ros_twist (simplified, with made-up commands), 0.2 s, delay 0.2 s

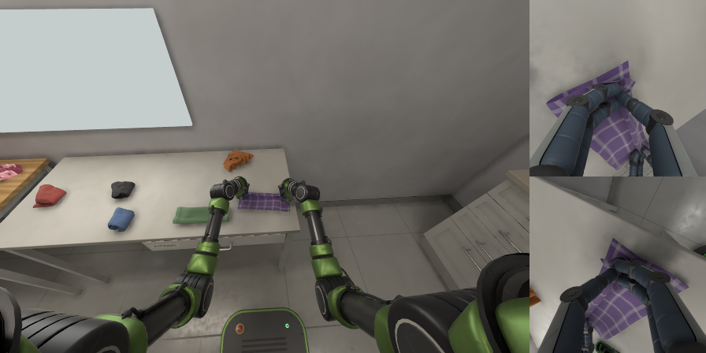R 653 -124 825, 30 17 -94, -82 -46 -34, 0, tips 0 -9 146, 12 5 146, -12 5 146. L 674 69 825, 29 -17 -94, 80 -49 34, 0, tips 0 7 146, 12 -5 148, -12 1 146. Base. Head -3 49. Camera 112 -4 1600, 66 -3 -75, -5 -100 0

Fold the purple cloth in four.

right_twist: {linear: {x: -0.027, y: -0.002, z: 0.056}, angular: {x: -0.04, y: 0.10, z: 0.00}}
right_gripper: {position: 0.000}
right_thumb: {thumb_x: 0.000, thumb_y: 0.000, thumb_z: 0.000}
right_index: {index_x: 0.000, index_y: 0.000, index_z: 0.000}
right_middle: {middle_x: 0.000, middle_y: 0.000, middle_z: 0.000}
left_twist: {linear: {x: -0.026, y: 0.001, z: 0.054}, angular: {x: 0.03, y: 0.09, z: 0.00}}
left_gripper: {position: 0.000}
left_thumb: {thumb_x: 0.000, thumb_y: 0.000, thumb_z: 0.000}
left_index: {index_x: 0.000, index_y: 0.000, index_z: 0.000}
left_middle: {middle_x: 0.000, middle_y: 0.000, middle_z: 0.000}
cmd_vel: {linear: {x: 0.000, y: 0.000}, angular: {z: 0.00}}
head: {pan: 0.00, tilt: 0.00}
